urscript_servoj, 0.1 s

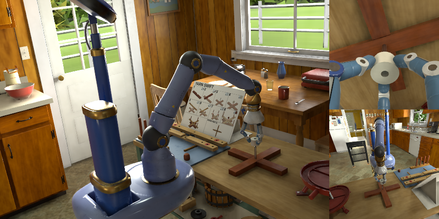R joints 5 30 -11 96 6 54 29, 530 -106 921, 0 0 -100, 68 -73 0, 31, tips 0 -22 145, 20 12 146, -22 12 146. Torso joints 497. Base. Camera -651 -1132 1617, 53 79 -31, 80 -59 -11
servoj([0.0793, 0.5218, -0.1883, 1.6814, 0.1134, 0.9459, 0.5144])
rq_move(199)
set_thumb([0.000, -0.022, 0.145])
set_index([0.020, 0.012, 0.146])
set_middle([-0.022, 0.012, 0.146])
set_torso([0.497])
set_base([0.000, 0.000, 0.0000])

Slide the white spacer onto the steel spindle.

servoj([0.0736, 0.5246, -0.1905, 1.6953, 0.1088, 0.9235, 0.5197])
rq_move(225)
set_thumb([0.000, -0.004, 0.137])
set_index([-0.004, -0.001, 0.132])
set_middle([0.003, -0.003, 0.131])
